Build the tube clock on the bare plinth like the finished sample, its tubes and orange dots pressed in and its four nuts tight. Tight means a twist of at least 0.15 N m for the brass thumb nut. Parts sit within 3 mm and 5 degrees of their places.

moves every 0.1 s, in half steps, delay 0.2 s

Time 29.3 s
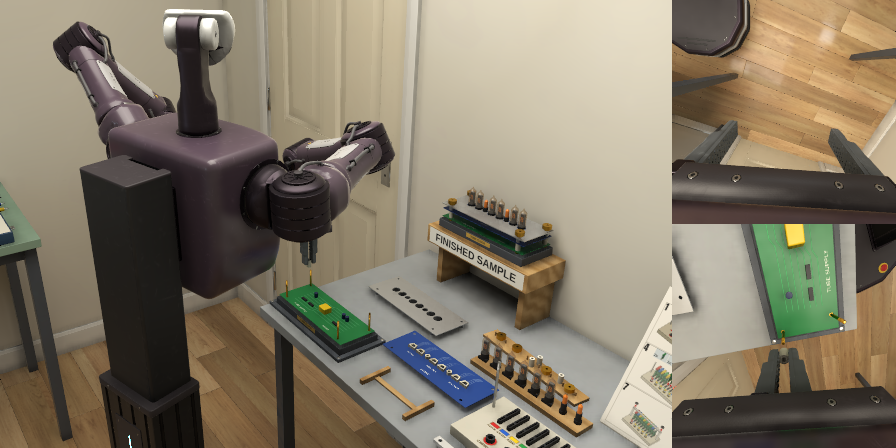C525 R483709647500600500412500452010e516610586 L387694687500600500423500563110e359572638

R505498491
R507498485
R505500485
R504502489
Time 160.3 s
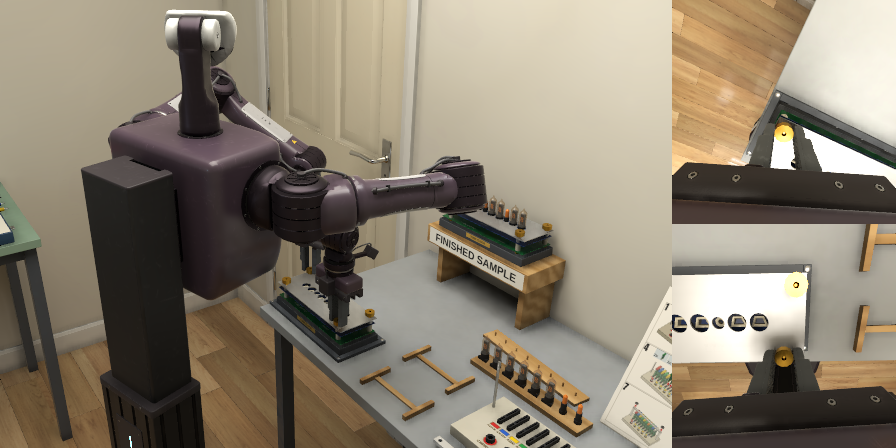C525 R502714585500600500555500416022e555615545 L484714645500600500577500436022e425599657

R496502499500610500500e499502502 L498500499500608500500
R496502499500612500500e498494506 L498500499500610500500e504504499
R496502499500612500500 L498500499500610500500e499508502
R496502499500612500500e500510500 L498500499500608500500e504502499
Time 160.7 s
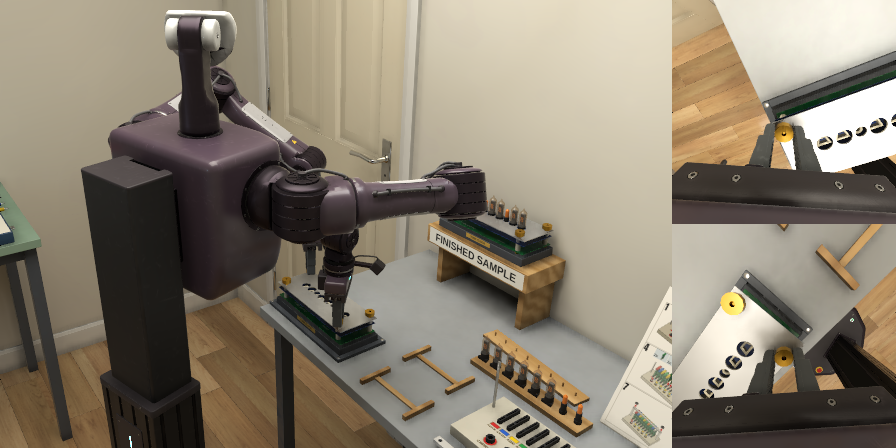C525 R502714585500600500474500403022e556617543 L484714645500600500504500400022e426599657

R496502499500612500500e498496506 L498500499500610500500e502506501
R496502499500612500500 L498500499500610500500
R496502499500612500510e501512498 L498500499500608500510e505500497
R496500499500612500500 L498500499500610500500
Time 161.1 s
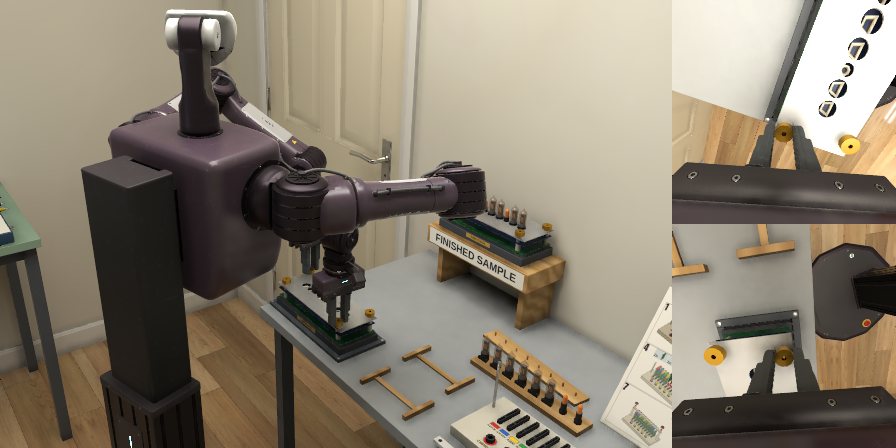C525 R502714585500600500411500455022e556617544 L484714645500600500429500430022e425600658

R498500499500604500500 L498500499500602500500
R498500499500564500500 L498500499500562500500
R498500499500514500500 L499498497500512500500
R496500499500456500500e501488504 L497498497500456500500
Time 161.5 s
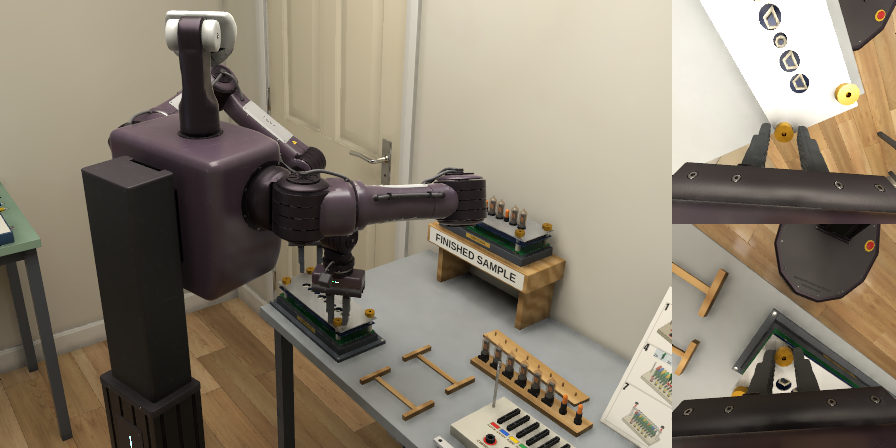C525 R502714585500600500404500529026e556620543 L484714645500600500400500498032e427597656

R498500499500412500500 L498498499500412500500
R498498499500394500500 L498500499500394500500
R498498499500392500500e500482506 L498500499500390500500
R498500499502390501500 L498498499500390500500
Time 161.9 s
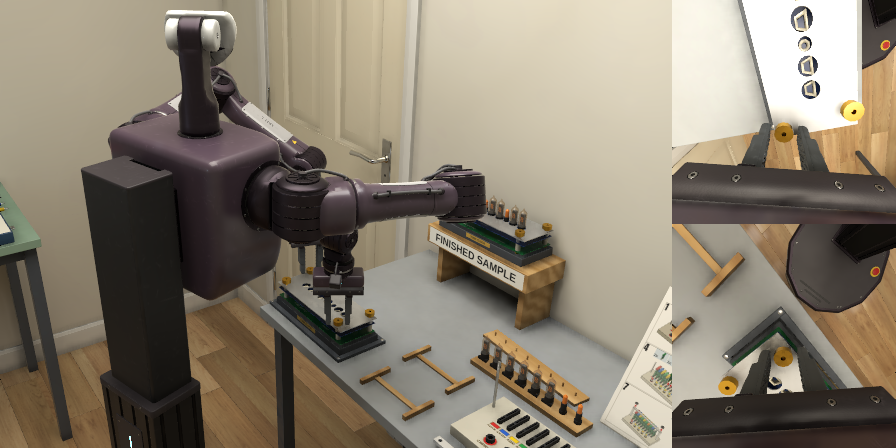C525 R502714585500600500401500488032e556618543 L484714645500600500409500458032e426599657

R499500497500390500500 L498498499501390498500
R499498497500392500500e498480512 L499500497501390498500
R498498499500392500500 L499500497500392500500
R498500499502390501500 L499500497500392500500
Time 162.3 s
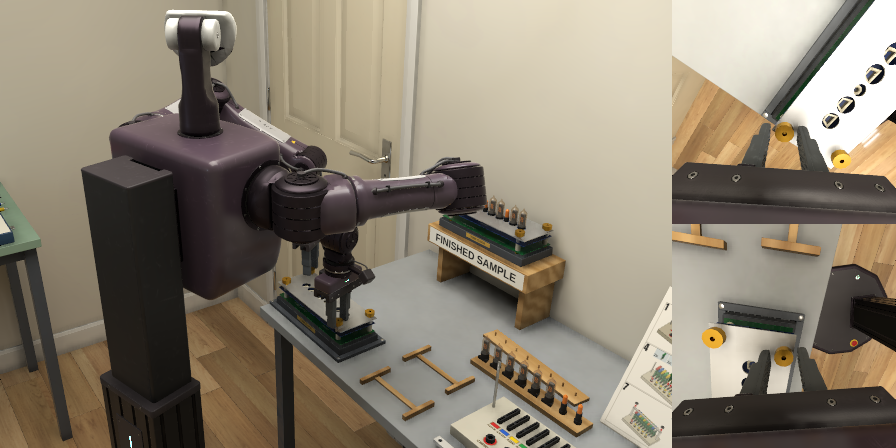C525 R502714585500600500442500419032e555615545 L484714645500600500471500404032e422606660

R498500499502390501500e494478511 L498498499500390500500
R499498497500390500500 L498498499500390500500
R499498497501390498500 L498498499500390500500e499522502
R498500499500392500500 L499500497500392500500
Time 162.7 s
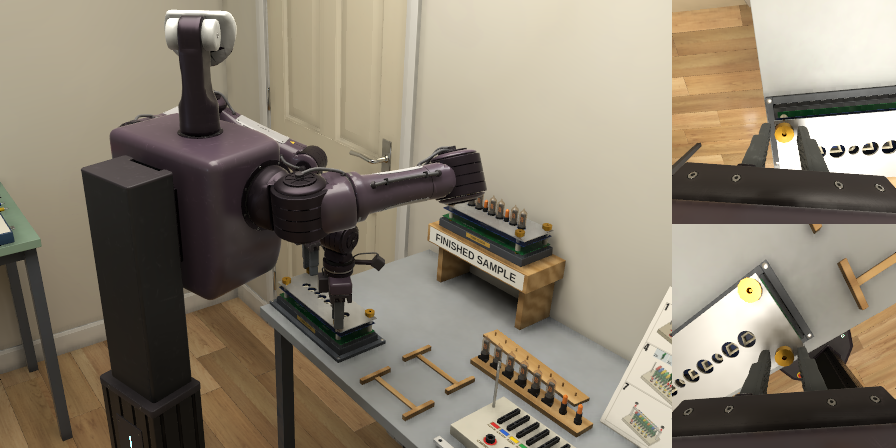C525 R502714585499600500522500402032e554610547 L484714645500600500552500414032e419613661

R498498499500392500500 L499498497500392500500
R501498498500390500500e492476512 L499500497502390501500
R499500497500390500500 L499500497502390501500e503504499
R498500499502390501500 L499498497500390500500e507498498
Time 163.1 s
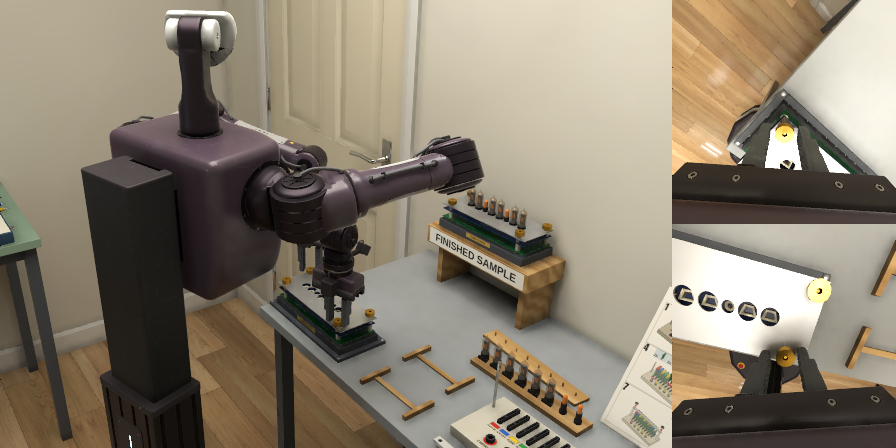C525 R502714585500600500587500451032e553606549 L484714645500600500598500481032e418618661

R499498497500390500500e497492503 L500498500500392500500e506494496
R501498498500392500500 L498500499500392500500e507500498
R499500497500392500500e500500500 L499498497500390500500e505500497
R498498499500390500500e504510495 L499498497500390500500e503500497
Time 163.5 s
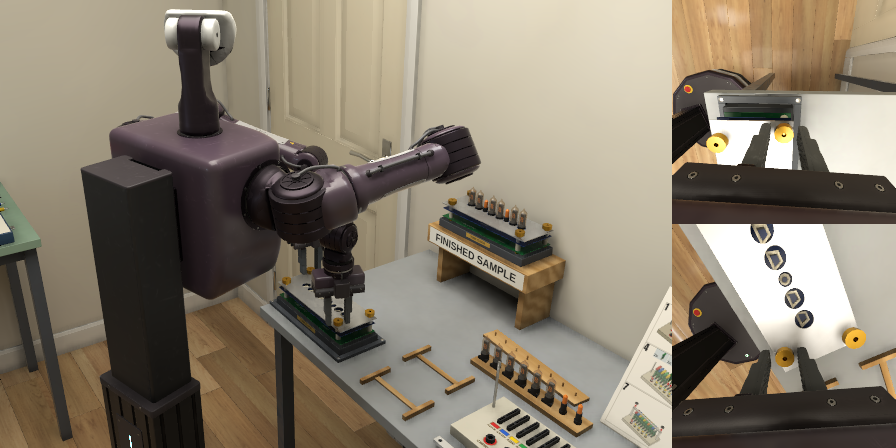C525 R502714585500600499595500532032e551602551 L484714645500600500580500560032e418618661

R499500497500390500500 L498500499500392500500e503508499
R500498500500390500500e500500500 L498498499500390500500e504500499
R498498499500392500479e500506500 L498498499500390500479
R499500497500392500500 L499498497500392500500e507500498
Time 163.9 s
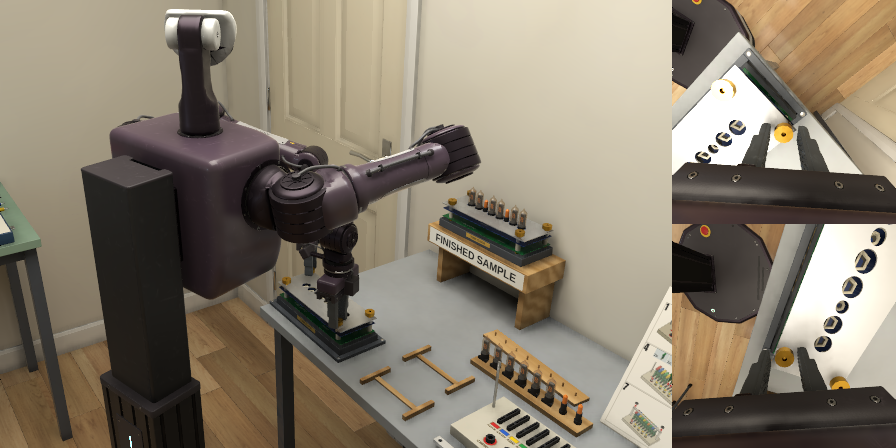C525 R502714585500600500539500592032e551601551 L484714645500600500509500600032e418619661

R499500497500398500500 L499498497500398500500
R498500499500438500500 L499500497500438500500e503504499
R498500499500480500500 L498502499500480500500
hold
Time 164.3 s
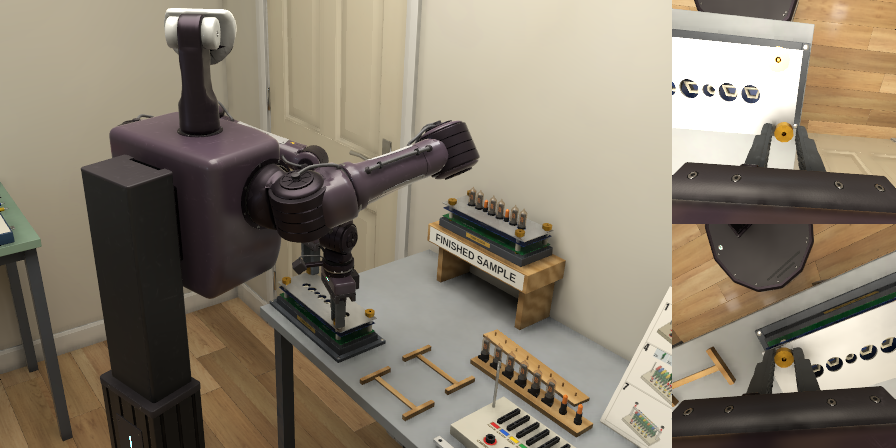C525 R502714585501600500465500594022e550600552 L484714645500600500437500578022e418619661

hold
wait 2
R498500499500546500500 L498500499502548501500
R498500499500594500500 L498500499500594500500
R498500499500608500500e507518492 L498500499500608500500e511476498
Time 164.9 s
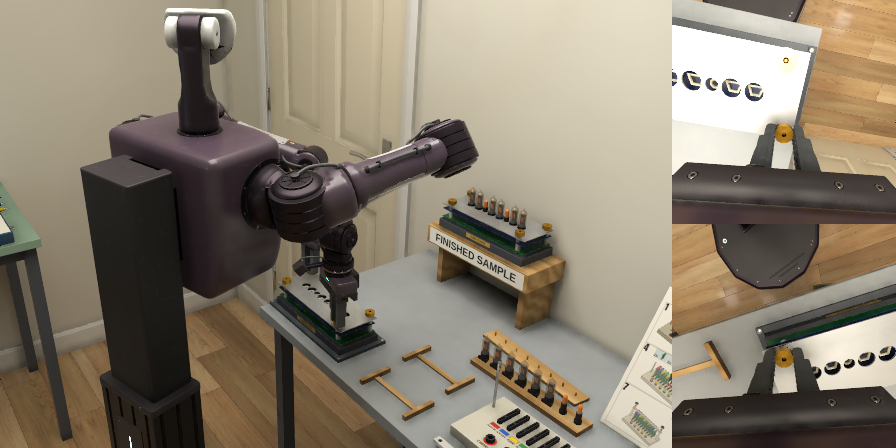C525 R502714585501600500462500593021e550599553 L484714645500600499435500576020e418619661

R498500499500610500500 L498500499500610500500
R498500499500610500500 L498500499501608498500
R498500499500610500500 L498500499501608498500e513476494
R499500497500610500500 L498500499500610500500
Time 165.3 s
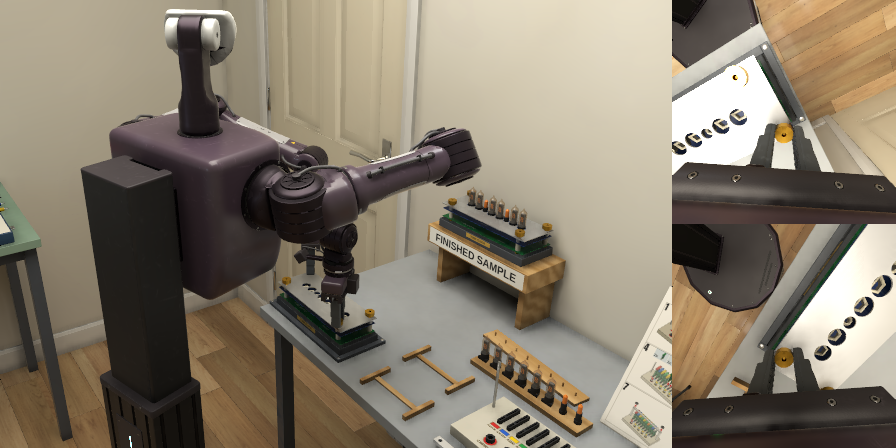C525 R502714585500600500537500593021e552603551 L484714645499600500506500600020e419614661

R499500497500610500500 L498500499500610500500
R497500497500610500500 L498500499500610500500e518470491
R497500497500610500500 L498500499500610500500
R497500497500608500500 L498500499500608500500
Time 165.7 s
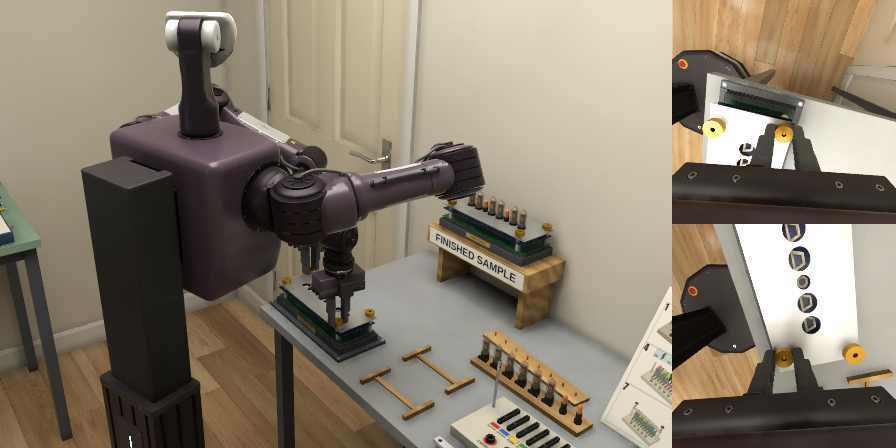C525 R502714585500600499594500535021e554609548 L484714645500600500578500563020e421609660

R496500499500608500500e504518493 L498500499500608500500
R496500499500610500500 L498500499500610500500
R496500499500610500500 L498500499500610500500e510492495
R496500499500608500500 L498500499500608500500
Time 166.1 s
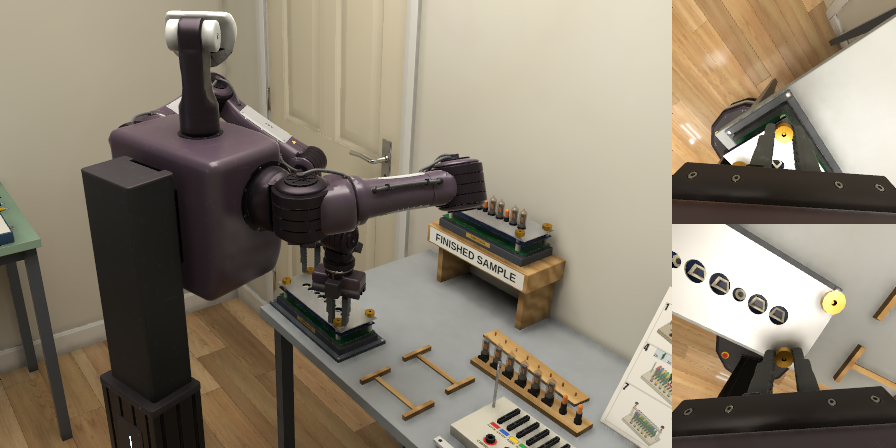C525 R502714585500600500589500454021e555614545 L484714645500600500599500484020e424602658

R496500499500610500500 L498500499500608500500e505498497
R496500499500610500500e500500500 L498500499501610498500e500506500
R496500499500608500500e498488506 L498500499500610500500e503502499
R496500499500610500500 L498500499500610500500e502504501
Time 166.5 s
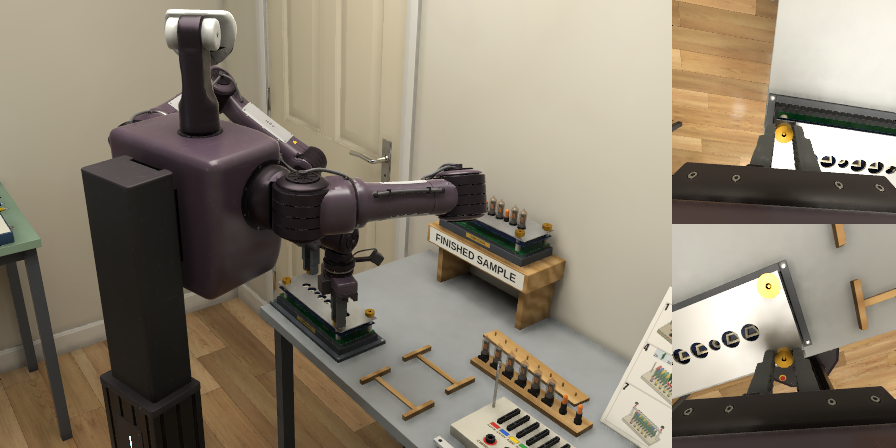C525 R502714585500600500525500403021e556618543 L485714645500600500555500416020e426600657

R496500501500610500500e501508498 L498500499500610500500e499508502
R498500499500610500500e499496502 L498500499500608500500e503500499
R498500499500610500500 L498500499500610500500e503500499
R498498499500608500500e501508498 L498500499500610500500e505498497
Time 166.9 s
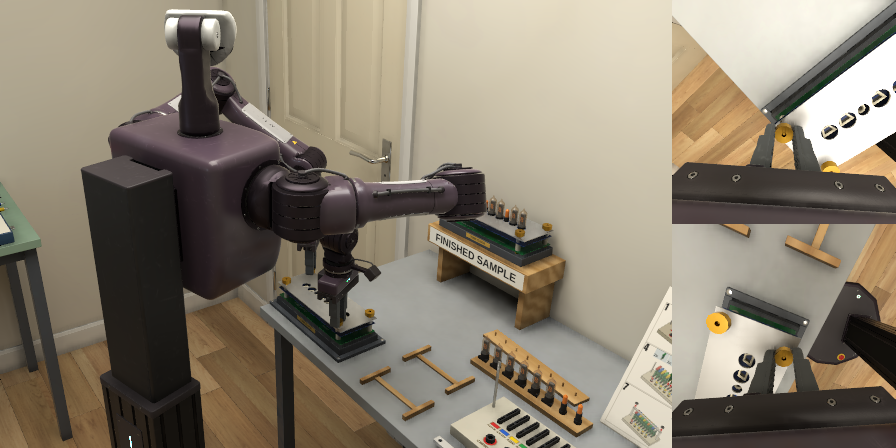C525 R502714585500600500445500417020e556618543 L485714645500600500474500403020e426600658

R496498499500610500511e499494504 L498500499500608500511e502506501
R496498499500610500500e501490504 L498500499500608500500
R496498499500602500500 L497500501500602500500
R496498499500562500500 L497498501500562500500
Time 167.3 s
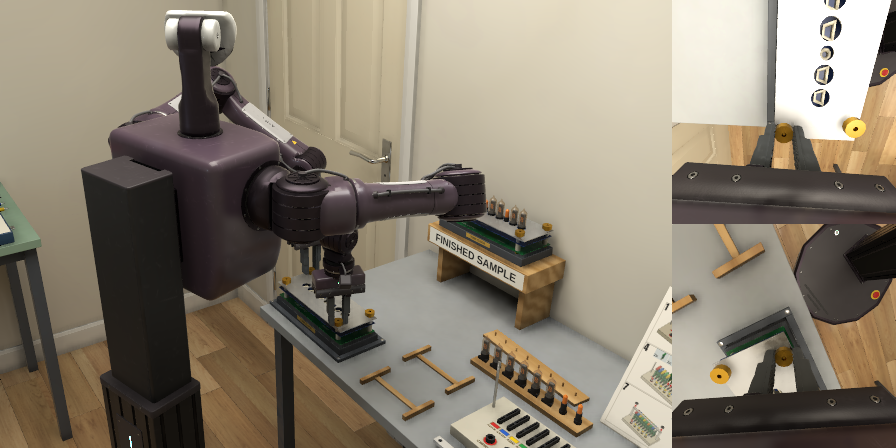C525 R502714585500600500401500486020e555617544 L484714645500600500411500454020e426600657

R501500498500512500500 L499498497500514500500
R500500500500456500500 L499498497500456500500
R498498499500414500500e497484508 L499500497500412500500
R498498499500396500500 L498500499500396500500
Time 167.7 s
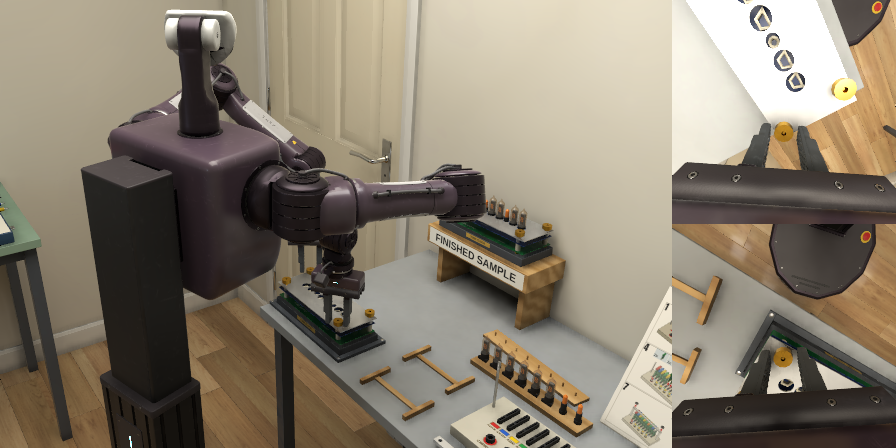C525 R502714585500600500405500531031e556618544 L484714645500600500400500499031e427597656

R498500499500392500500e499482508 L498498499500394500500
R498500499502392501500 L497498497500392500500
R499498497500392500500e497480509 L499500497500392500500
R499498497500394500500 L498498499500392500500
